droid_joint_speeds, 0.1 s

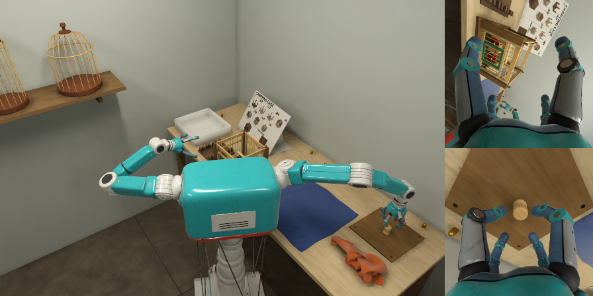R joints 79 144 -138 72 133 -57 -105, -88 -774 82, 2 0 -100, 90 44 2, 54, tips 0 -34 123, 34 0 123, 0 34 123, -34 0 123. L joints 36 69 -20 132 -95 44 66, 431 161 267, 46 -79 -41, 86 30 40, 126, tips 0 73 123, 73 0 123, 0 -73 123, -73 0 123. Torso joints 409. Base. Camera -1100 137 1353, 80 -8 -59, -12 -99 -2

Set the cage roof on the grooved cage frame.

[0.16, -0.04, -0.21, 0.00, -0.01, 0.13, 0.09, 0.61, 0.000, 0.049, -0.002, -0.050, 0.000, 0.000, 0.000, -0.038, 0.003, 0.049, 0.000, 0.000, 0.00, 0.00, 0.00, 0.00, 0.00, 0.00, 0.00, 0.00, 0.000, 0.000, 0.000, 0.000, 0.000, 0.000, 0.000, 0.000, 0.000, 0.000, 0.000, 0.000, 0.000, 0.000, 0.000, 0.00]
